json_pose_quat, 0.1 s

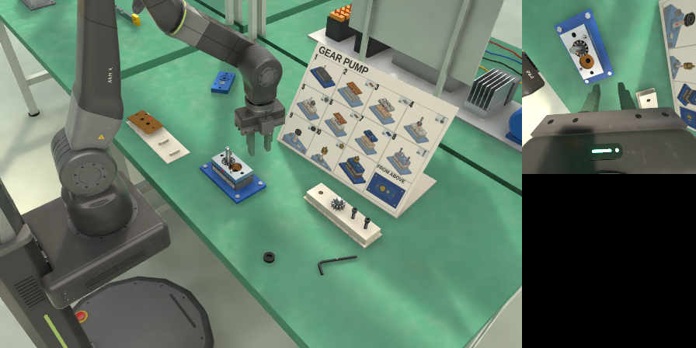R 434 -142 133, 0 1 -100, 97 -25 0, 32. Base. Camera -110 -808 879, 46 55 -70, 78 -63 1
{"arm": {"position": [0.434, -0.142, 0.133], "rotation": [0.004, -0.791, -0.611, -0.003], "gripper": 0.032}, "base": [0.000, 0.000, 0.000]}

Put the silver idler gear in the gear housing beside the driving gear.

{"arm": {"position": [0.458, -0.193, 0.126], "rotation": [0.001, -0.791, -0.612, -0.001]}}
